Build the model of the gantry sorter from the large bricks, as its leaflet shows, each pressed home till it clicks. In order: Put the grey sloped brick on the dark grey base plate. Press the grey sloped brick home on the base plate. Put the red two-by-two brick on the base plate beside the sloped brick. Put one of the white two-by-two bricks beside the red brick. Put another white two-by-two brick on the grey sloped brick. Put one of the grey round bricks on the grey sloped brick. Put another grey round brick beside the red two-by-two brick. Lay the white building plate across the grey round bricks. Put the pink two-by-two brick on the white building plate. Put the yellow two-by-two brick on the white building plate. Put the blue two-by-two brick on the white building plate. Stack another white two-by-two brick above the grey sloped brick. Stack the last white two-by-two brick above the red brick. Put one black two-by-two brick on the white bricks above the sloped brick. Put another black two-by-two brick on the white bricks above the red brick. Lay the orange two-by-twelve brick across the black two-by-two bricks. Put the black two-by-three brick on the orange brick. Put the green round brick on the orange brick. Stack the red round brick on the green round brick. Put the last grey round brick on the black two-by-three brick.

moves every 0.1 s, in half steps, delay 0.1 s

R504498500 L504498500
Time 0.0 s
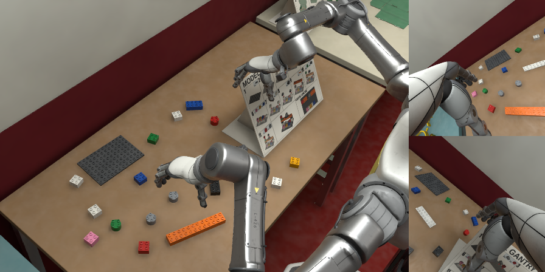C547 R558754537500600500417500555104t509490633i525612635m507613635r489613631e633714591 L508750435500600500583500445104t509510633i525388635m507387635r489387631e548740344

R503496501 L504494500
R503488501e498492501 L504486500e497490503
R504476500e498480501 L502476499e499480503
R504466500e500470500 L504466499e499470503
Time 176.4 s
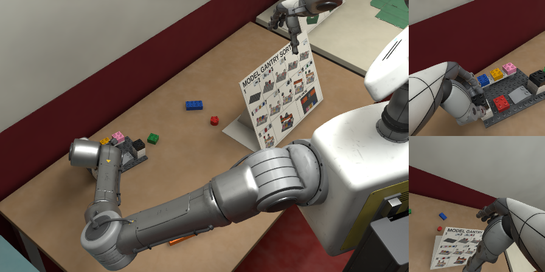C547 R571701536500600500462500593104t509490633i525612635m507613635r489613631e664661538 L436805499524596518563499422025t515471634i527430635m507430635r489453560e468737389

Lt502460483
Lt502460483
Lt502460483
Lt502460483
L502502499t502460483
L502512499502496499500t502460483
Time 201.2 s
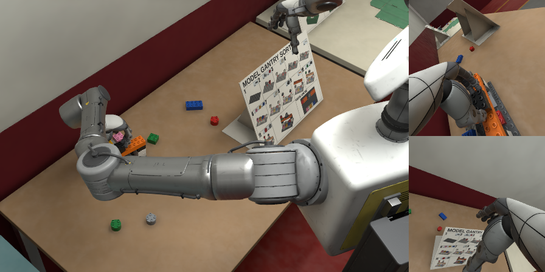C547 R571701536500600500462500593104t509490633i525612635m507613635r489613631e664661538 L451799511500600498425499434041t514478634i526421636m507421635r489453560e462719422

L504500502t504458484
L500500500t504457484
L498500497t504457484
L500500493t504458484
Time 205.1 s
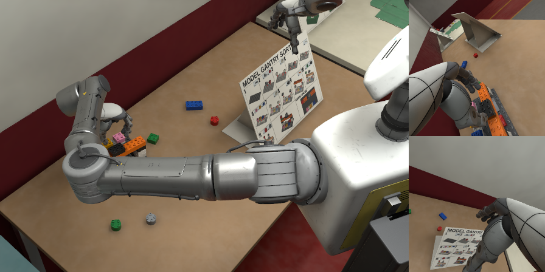C547 R572701536500600500462500593104t509490633i525612635m507613635r489613631e664661538 L452781502500600498427498432051t513482634i525416635m507415635r490457571e455705404

L512490396502488499500t500490499i500505499m500505499r500500499e491450405
L513502395502488499500t500500501i500501500m500501500r499500500e499454412
L513510395502490499500t500498500i500502500m500501500e503450419
L511518399500490500500t500502501i500499501m500500501r500500501e508454428
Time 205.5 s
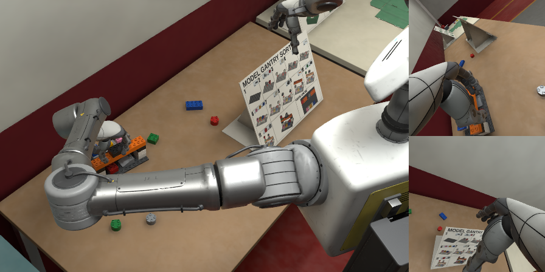C547 R572701536500600500462500593104t509490633i525612635m507613635r489613631e664661538 L454779479500600500433499426044t514479634i526420635m507418635r489457571e455693382

L512530403499490498500i500499500e509464444
L509546410499490498500t500501500e509478454
L508564423500492500500
L508580443500494500500
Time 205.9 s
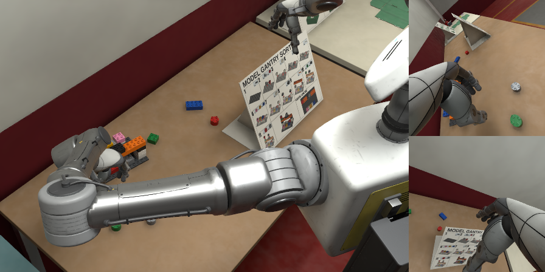C547 R572701536500600500462500593104t509490633i525612635m507613635r489613631e664661538 L456786461500600500438499421045t514479634i526419635m507418635r489457571e456687373

L508590463500496500500
L505584479500498500500
L502568489
L504544495
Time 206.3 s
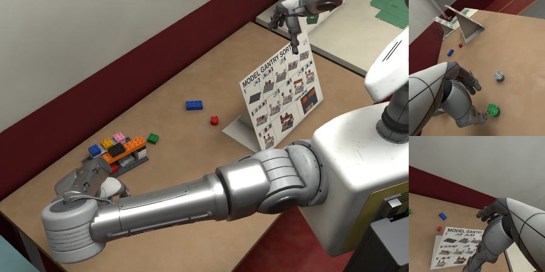C547 R571701536500600500462500593104t509490633i525612635m507613635r489613631e664661538 L457805452500600500441500419045t514480634i526419635m507418635r489457572e458697370

L505526497
L503510498
hold
L502498499
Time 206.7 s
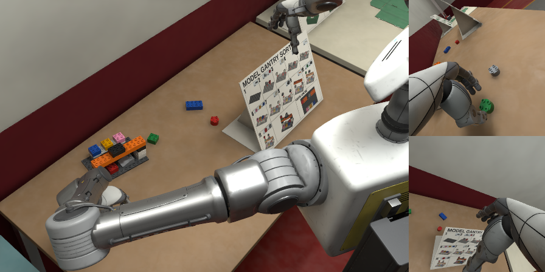C547 R572701536500600500462500593104t509490633i525612635m507613635r489613631e664661538 L457812452500600500441500419045t514480634i526419635m507418635r489457572e458703371

hold
L503502500t500498500i500501500m500502500
L502520499t501495500i500505500m500505500
L502538499m500505500e503534515
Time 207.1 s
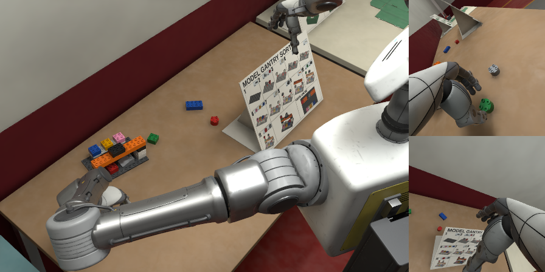C547 R572701536500600500462500593104t509490633i525612635m507613635r489613631e664661538 L457814452500600500441500419041t514478634i526420635m507421636r489457572e459705371

L500538500t501496500i500505500m500505500
L500530500t501496500i500505500m500505500
L502514499i500505500m500505500
Lt501496500i500505500m500505500
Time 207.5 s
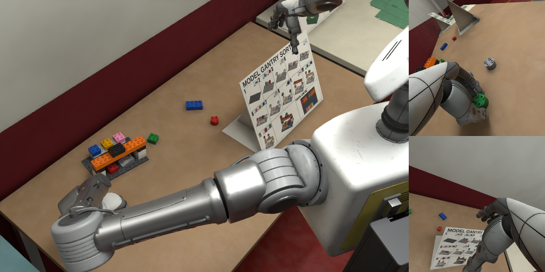C547 R571701536500600500462500593104t509490633i525612635m507613635r489613631e664661538 L457821452500600500441500419031t515473634i526426635m507427636r489457572e459710373

Lt501496500i500505500m500506500
Lt500501500i500505500m500501500
Lt501491498i499503499m500504498r500500499
Lt503474492i498510497m499511495r500500497
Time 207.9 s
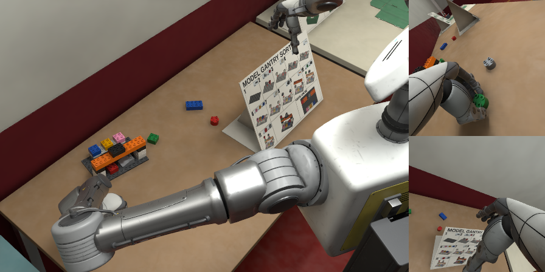C547 R572701536500600500462500593104t509490633i525612635m507613635r489613631e664661538 L457821452500600500441500419027t515473634i526431636m507430636r489457571e460710373

Lt505461485i498516494m499517492
Lt504464486i498517494r500500497
Lt504464485i497519493m499519491r500500497
Lt504463485i497520493m499520491r500500497
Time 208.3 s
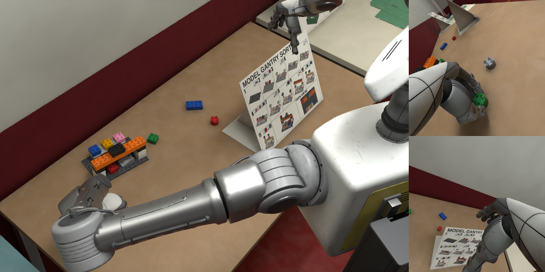C547 R572701536500600500462500593104t509490633i525612635m507613635r489613631e664661538 L456821452500600500441500419023t515469634i526430635m506430635r489457567e460710373

L503494498t504462484i497520492r500500497
L503474500t504462483i497521492r500499497
L502448503t504460482m500520491r500499497
L505422511500498500500t504460482r500499497
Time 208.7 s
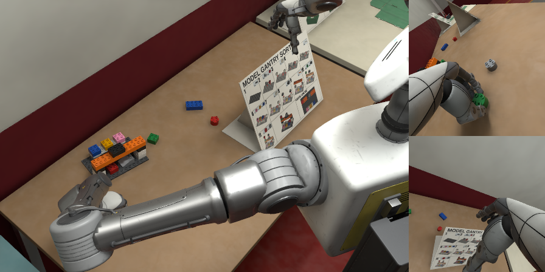C547 R571701536500600500462500593104t509490633i525612635m507613635r489613631e664661538 L456815452500600500441500419022t515470634i527431635m506431635r489456563e459706372

L507404520500494500500t505459481i496521492m499521490r500499498
L511404539500490500500t504460482r500499498
L512416558500488500500t504460481r500499499
L515434576500486497500t504460482i494522491m500519491r500499499e490480534
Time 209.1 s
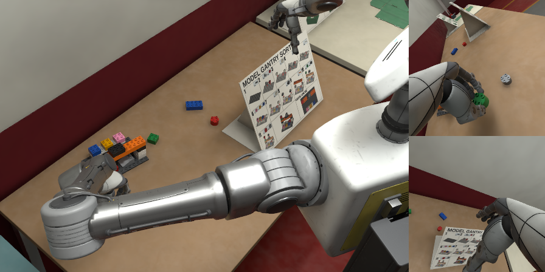C547 R572701536500600500462500593104t509490633i525612635m507613635r489613631e664661538 L458796460499600500446499416021t515469634i528431635m505432635r489454561e457692373

L517448589500482497500t504460482
L518462598500478500500t504460482
L521474601502478499500t504460482
L521482601502478499500t504460482
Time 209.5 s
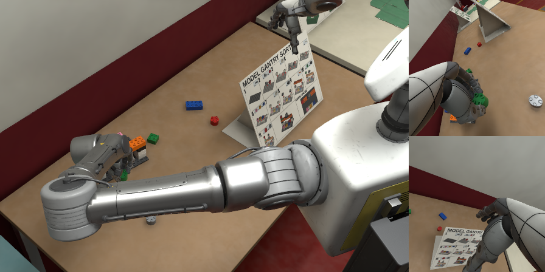C547 R571701536500600500462500593104t509490633i525612635m507613635r489613631e664661538 L461788481501600499460500409022t515469634i525430635m504432635r489454560e455695383

L521490601501478502500t504460482
L520496604501478502500t504460482
L520502604503478500500t504460482i497524491
L519508602503478500500t503460482
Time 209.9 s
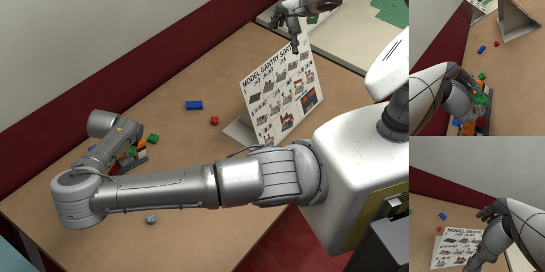C547 R572701536500600500462500593104t509490633i525612635m507613635r489613631e664661538 L464787501502600499473499404022t515469634i525430635m504432635r489454560e455704393

L519514599501478502500t503460482
L517524582501482502500t503460482
L514532557501486502500t503460482
L509532530t503460481
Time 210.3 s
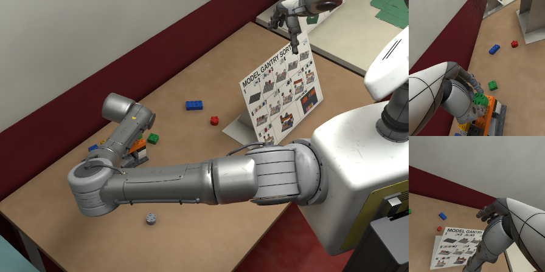C547 R572701536500600500462500593104t509490633i525612635m507613635r489613631e664661538 L468792522502600499489499401021t515469634i527431635m504432635r489454560e460719412

L504526509t503460481
L503514500t503460481
Lt503460482i495524490
L503500498501498502500t502461482
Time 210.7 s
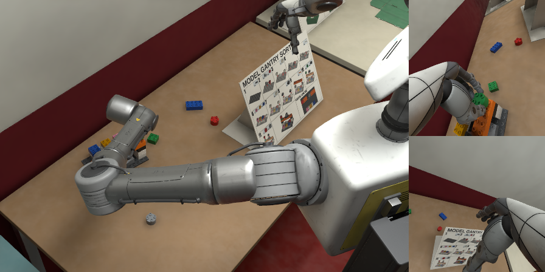C547 R571701536500600500462500593104t509490633i525612635m507613635r489613631e664661538 L468795524502600499489500401021t515469634i527430636m504432635r489454560e462722414

Lt502460482
L503498498t502460482
L502498499t502460482
L500508497502504499500t502460482
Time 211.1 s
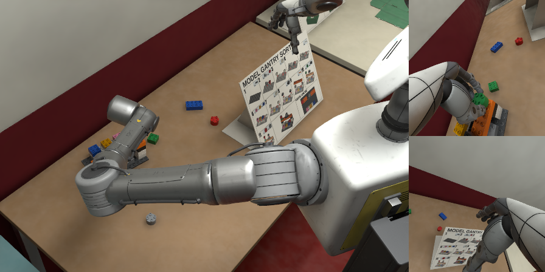C547 R572701536500600500462500593104t509490633i525612635m507613635r489613631e664661538 L468796524501600500490500400021t515469634i527430635m504432635r489454560e462723413

L499516498504508499500t502460482
L500516500t502460482
L502510499500502500500t502460482
L502504499t502460482
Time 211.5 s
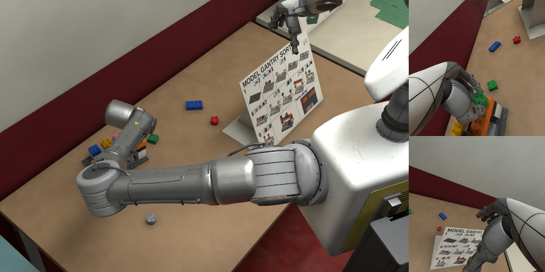C547 R571701536500600500462500593104t509490633i525612635m507613635r489613631e664661538 L467799524502600501486502401021t515469634i527430635m504432635r489454560e462724414

L500500497t501460482
L504500495t501460482
L507500495t501460482i495525490
L509500499t501460482
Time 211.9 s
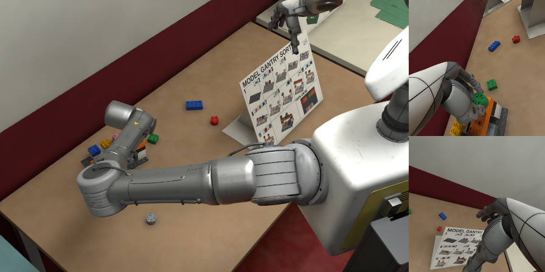C547 R572701536500600500462500593104t509490633i525612635m507613635r489613631e664661538 L467800524502600501486502401022t515469634i526430635m504432635r489454560e462724414

L508500501t501460482m502519491
L505500504t501460482i497525490
L501500504t501460482m501519492
L500502500t501460482m499518492
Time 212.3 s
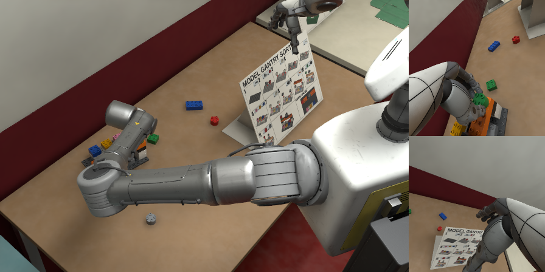C547 R572701536500600500462500593104t509490633i525612635m507613635r489613631e664661538 L468800524502600501486501401022t515469634i525430635m507432635r489454560e463724414

L502504496t501460482
L502506496t501460482
L502512496t500460482
L502516496t500460482
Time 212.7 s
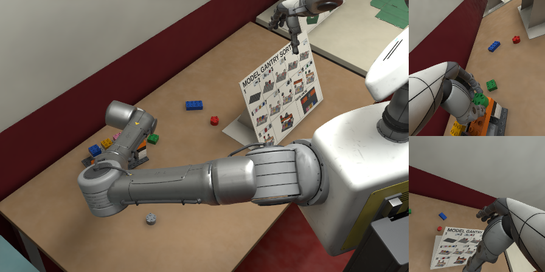C547 R572701536500600500462500593104t509490633i525612635m507613635r489613631e664661538 L468800524502600502486502401022t515469634i525430635m506432635r489454560e463724414

L502518496t500460482
L502516496t500460482
Lt500460482
Lt500460482
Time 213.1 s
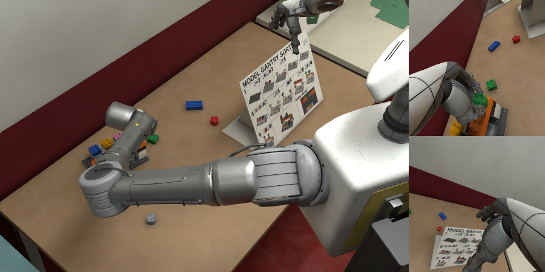C547 R572701536500600500462500593104t509490633i525612635m507613635r489613631e664661539 L468801524502600502486502401022t515469634i525431635m506432635r489454560e463725414

Lt500460482
Lt500460482
Lt500460482
L501516494t500460482
Lt500460482
L502518496t499460482
L502520496t499460482
L502522496t505459481i497521492m500519491
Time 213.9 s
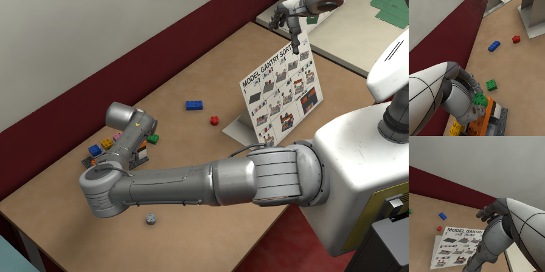C547 R572701536500600500462500593104t509490633i525612635m507613635r489613631e664661539 L468801524502600502486503401022t515470634i525431635m506432635r489454560e463725414

Lt505459481
Lt505459481
Lt505459481
Lt505459481
Lt505459481
Lt505459481
L503520493t503468488i497516495m500515494
L503510493t501489497i499505498m500505498
L502500496t500501500i500499500m500501500
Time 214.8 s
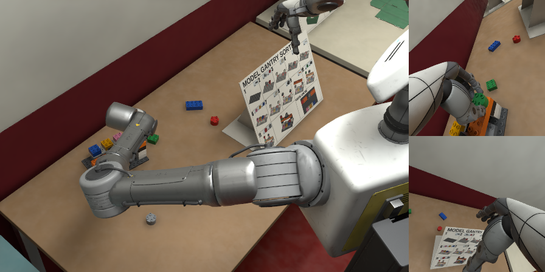C547 R572701536500600500462500593104t509490633i525612635m507613635r489613631e664661539 L468801524502600502486503401022t515470634i526431635m506432635r489454560e463725414

L502496496m500499500
hold
L504494495t500500499i499500500m500499500
Lt500502500i500498500m500498500
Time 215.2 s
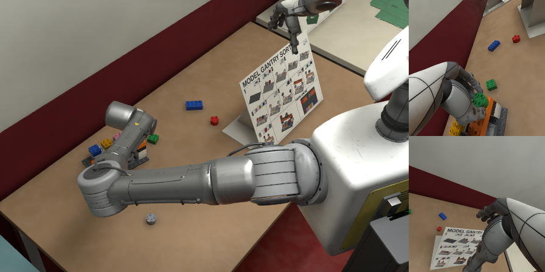C547 R571701536500600500462500593104t509490633i525612635m507613635r489613631e664661538 L467801524502600501486501401027t515472634i526429635m506430635r489454560e463724414

L503488498t499505500i500493500m501493500r500501503
L506480501t499508501i500489500m501489500r500502506
L513468508500502500500t499506500i499492500r500503507
L526458516500504500500i499497500r500501506
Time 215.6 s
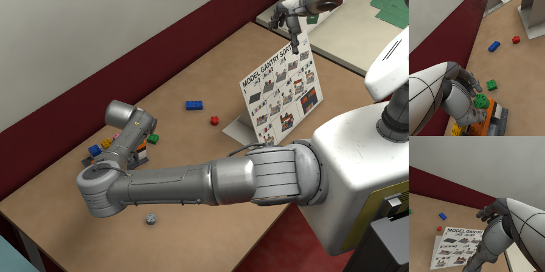C547 R572701536500600500462500593104t509490633i525612635m507613635r489613631e664661538 L468798524502600501486502401039t514477634i526422635m506423635r489455563e462723414

L552460532500508500500r500500505
L575468547498514501500t500499500
L587478556498516501500r500500502
L588486558500516500500e525506573
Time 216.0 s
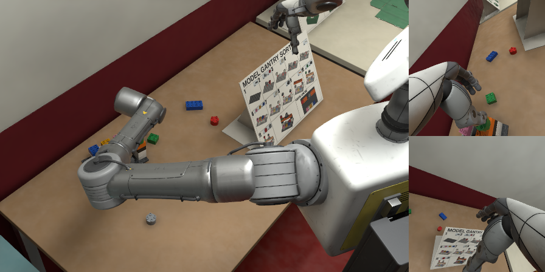C547 R572701536500600500462500593104t509490633i525612635m507613635r489613631e664661538 L480790532502600501478501402045t514480634i525419635m507418635r489456571e464723423

L588492558501516502500
L587494556501516502500
L588500555500516500500
L588502555500514500500
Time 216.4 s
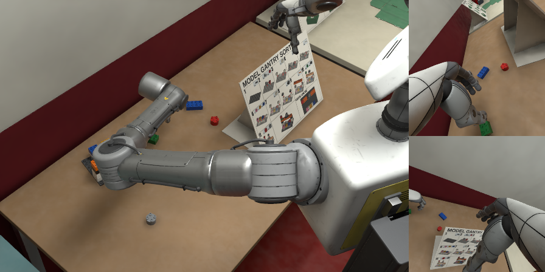C547 R572701536500600500462500593104t509490633i525612635m507613635r489613631e664661538 L499789545501600500467501406045t514479634i525419635m507418635r489456571e471725438

L590506556501516502500
L588510558501516502500
L586518554501514502500
L582528552501514502500
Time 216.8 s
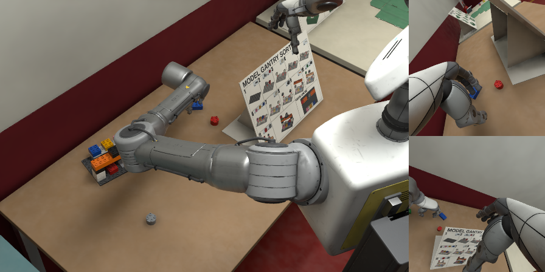C547 R572701536500600500462500593104t509490633i525612635m507613635r489613631e664661538 L517792558501600500456500410045t514479634i525419635m507418635r489456571e483728454

L575544547501514502500
L562560539501512502500
L542566524
L521562512503502500500
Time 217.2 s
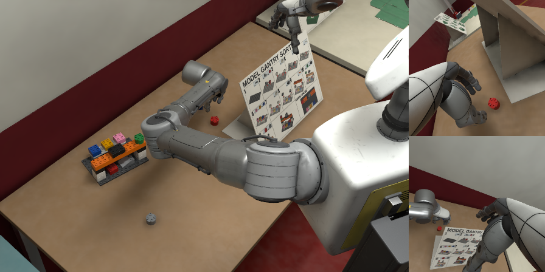C547 R572701536500600500462500593104t509490633i525612635m507613635r489613631e664661538 L532803568500600499447499415045t514479634i525419635m507418635r489456571e498732465

L506546501
L500528497
L499512496501500502500
hold
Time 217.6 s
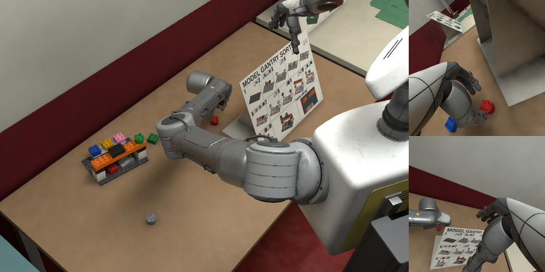C547 R572701536500600500462500593104t509490633i525612635m507613635r489613631e664661538 L534812569500600500447500415045t514479634i525419635m507418635r489456571e503735467

hold
hold
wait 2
L498498494
hold
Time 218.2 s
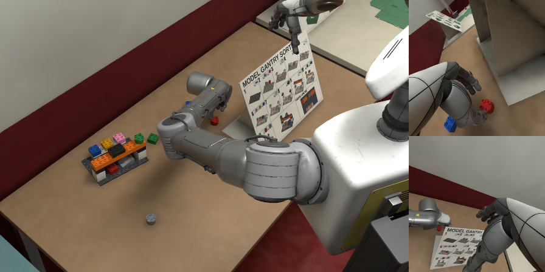C547 R572701536500600500462500593104t509490633i525612635m507613635r489613631e664661538 L534812569500600500447500415045t514479634i525419635m507418635r489456571e502735466

hold
L502496496
hold
L500500497t500499500i500502500m500501500
L500518497500502500500t501496500i500505500m500504500
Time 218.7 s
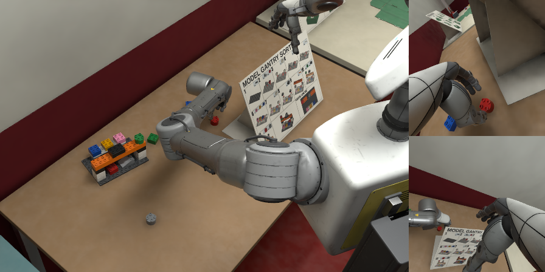C547 R572701536500600500462500593104t509490633i525612635m507613635r489613631e664661538 L533812569500600500447500415044t514479634i525419635m507419635r489456571e502735466

L500536497500504500500m500504500
L502538496t501496500i500505500m500504500
L502528496i500505500m500504500
L500514497t500497500i500505500m500504500
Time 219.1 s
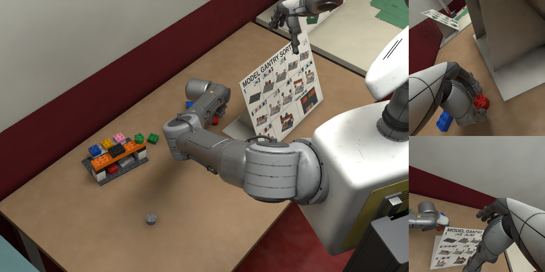C547 R572701536500600500462500593104t509490633i525612635m507613635r489613631e664661538 L533820569500600500445500416035t514475634i525425635m507423635r489456571e506737468

Li500505500m500504500
Lt500497500i500505500m500504500
L501496494t500497500i500505500m500504500
Lt500501500i500500499m500504500
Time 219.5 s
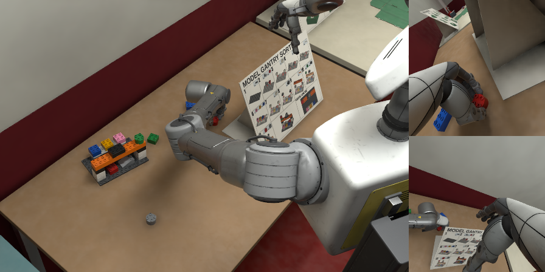C547 R572701536500600500462500593104t509490633i525612635m507613635r489613631e664661538 L533821569500600500445500416027t515473634i526431636m507429635r489456571e508738468

Lt500499500i500502499m501500500
Lt501483496i499509497m500506497r500500499
Lt503468489i498516495m499512494r500500497
Lt503469489m499513494
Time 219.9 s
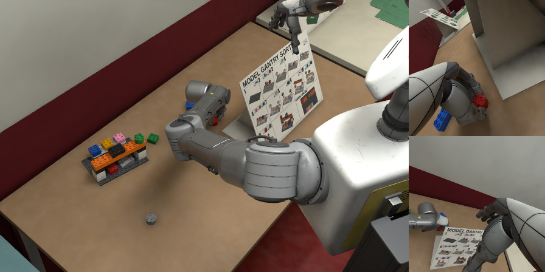C547 R572701536500600500462500593104t509490633i525612635m507613635r489613631e664661538 L533821569500600500445500416024t515471634i526432635m507430634r489456570e508738468

Lt503470490i497516495m499513495r500500497
L500494497t503470489i497517494m500514494r500500497e503490508
L499474496t503470489r500500497
L498448494t503469489i497517494r500500497
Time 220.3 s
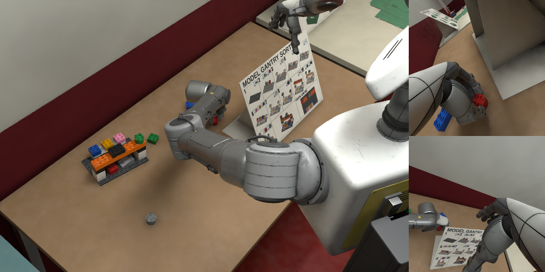C547 R572701536500600500462500593104t509490633i525612635m507613635r489613631e664661538 L533820569500600500446500416023t515471634i526432635m507430634r489456566e507737468

L496422491t503467488i497518494m499515494r500499497
L487406485500496500500t504463485i496520493m499517493r500499497
L474402477499494498500t505460482i496522491m498519492r500499497
L462408468499492498500t505460482r500499498
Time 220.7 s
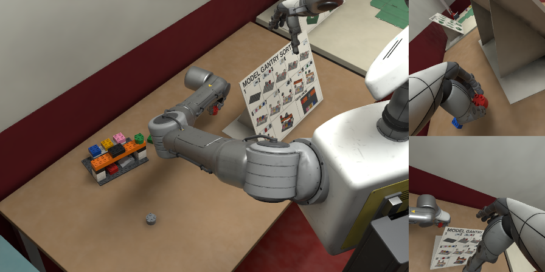C547 R572701536500600500462500593104t509490633i525612635m507613635r489613631e664661538 L530800567499600500448500415022t515470634i526433635m507430635r489455562e493730463

L448422461499488498500t505461482
L436436452499484498500t504461483r500499499
L427452446499484498500t504461483e440474447
L419464442499482498500t504461483m501519491
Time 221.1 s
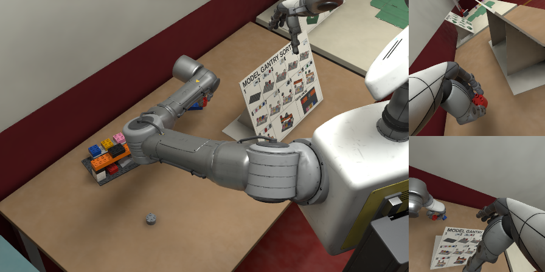C547 R572701536500600500462500593104t509490633i525612635m507613635r489613631e664661538 L517786557500600501457501410022t515470634i526433635m505431635r489454560e479725451

L418476441499482498500t504461483
L417484439497482500500t504461483
L417488439497480500500t504461483
L417494439499480498500t504461483
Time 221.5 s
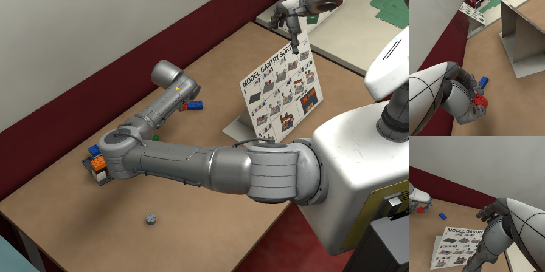C547 R572701536500600500462500593104t509490633i525612635m507613635r489613631e664661538 L498782545500600500471500404022t515470634i526433635m506430635r489454560e468722436

L415498440499480498500t504461483
L417502439499482498500t504461483
L418508441500482500500t504461483
L422516443498482501500t504461483
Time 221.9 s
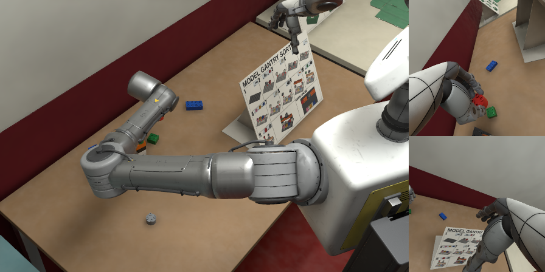C547 R572701536500600500462500593104t509490633i525612635m507613635r489613631e664661538 L482783533501600500483500401022t515470634i526433635m506430635r489454560e463720424

L433524452498484501500t504461483e489494461
L453530465500488500500t504461483i496522491
L476528480500494500500t504461483
L491522491t504461483
